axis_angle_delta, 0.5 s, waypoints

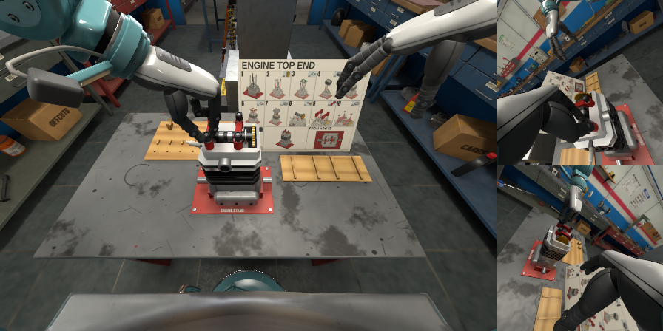R 432 -216 329, 0 0 -100, 50 87 0, 96, tips 16 -12 123, 21 105 124, 4 106 126. L 408 80 281, 0 0 -100, -42 91 0, 0, tips 23 -36 124, 16 -57 127, 7 -45 62. Base. Head 0 55. Camera 182 1 494, 57 0 -82, 0 -100 0

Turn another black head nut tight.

right position: -0.1 0.0 0.0; gripper: 9.6; thumb: 0.0 0.0 0.1; index: 0.0 0.1 0.0; middle: 0.0 0.0 0.0
left position: 0.0 0.0 0.0; rotation: -0.12 -0.29 0.95 0.3; gripper: 0.0; thumb: -1.2 -3.2 -1.7; index: 0.8 4.1 -2.4; middle: 0.0 0.0 0.0
base: 0.0 0.0 0.0
head: -0.1 0.1
